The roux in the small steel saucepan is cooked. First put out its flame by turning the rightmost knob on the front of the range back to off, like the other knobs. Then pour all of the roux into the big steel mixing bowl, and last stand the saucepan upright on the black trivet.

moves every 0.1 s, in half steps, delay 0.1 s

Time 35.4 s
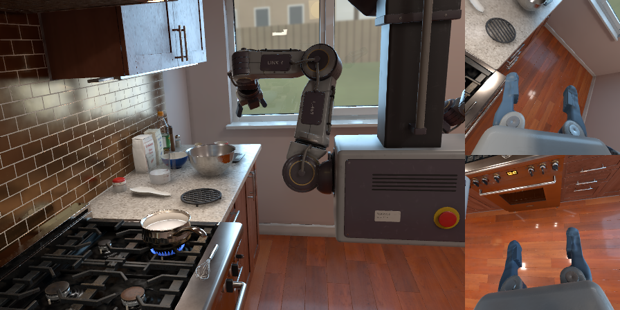C516 R624595531434575500502501600072e695542479 L513555567508566575595472515072e553519493

hold
B500500502
B502498507
B504497514
B505495521
B506494528
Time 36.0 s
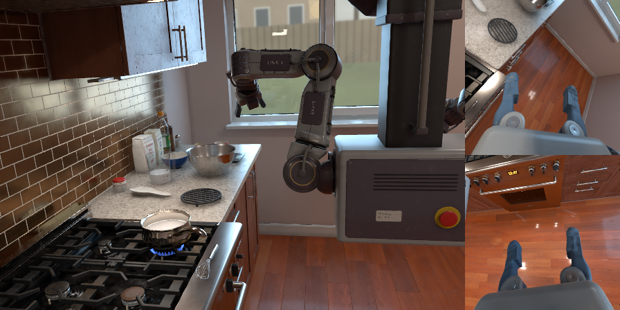C516 R623595533434575498499502600072e695542484 L511555565506566575594472518072e553519492

B508492535
B511491542
B512490548
B513488554
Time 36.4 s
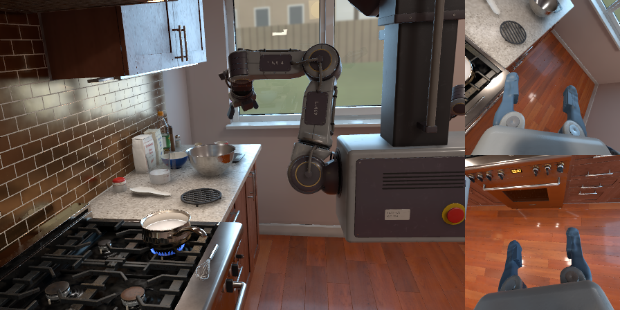C516 R617595540435575490487502599072e695542500 L502555558496566575591472530072e554519491

B514487560
B516486565
B518486569
B519485573
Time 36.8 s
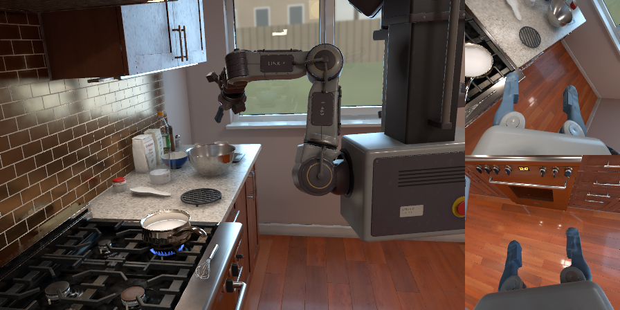C516 R609595548437575480471502596072e692542524 L492555547484566574585471544072e554519489

B519484577
B520483580
B520483583
B521483585
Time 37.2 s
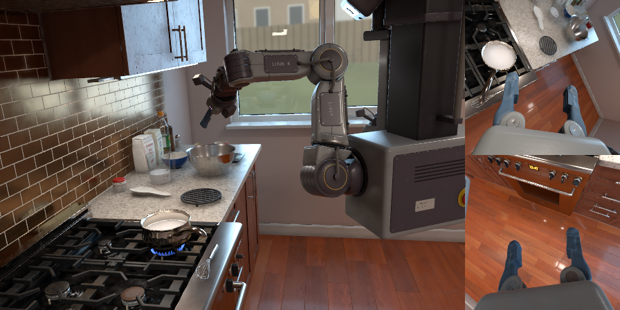C516 R595595556444575466450502586072e681542553 L482555529468566568573471562072e555519487

B522482586
B522482587
B522482587
B522482587
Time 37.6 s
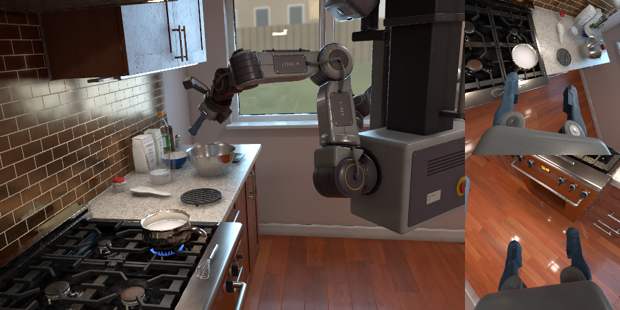C516 R578595562454575453430502571072e662542580 L476555507452566558555471579072e557519485

B521482586
B521483584
B520483582
B520484579
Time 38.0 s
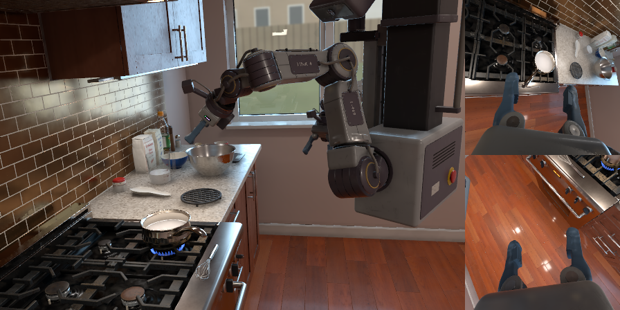C516 R561595563467575443414502551072e638542602 L475555484439566544534471590072e560519483

B519484576
B518485571
B516486567
B515487562
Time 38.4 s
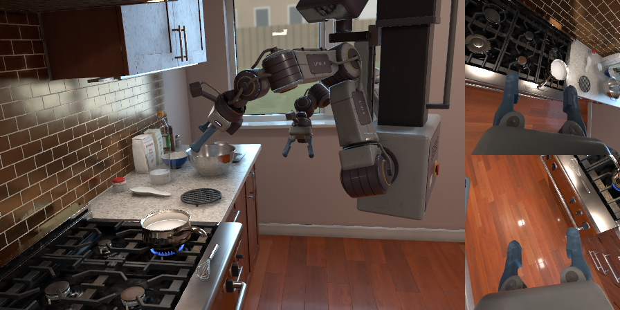C516 R545595561481575437405502531072e613542615 L479555465431566530513471595072e562519482

B514488558
B513489552
B511490545
B509491539
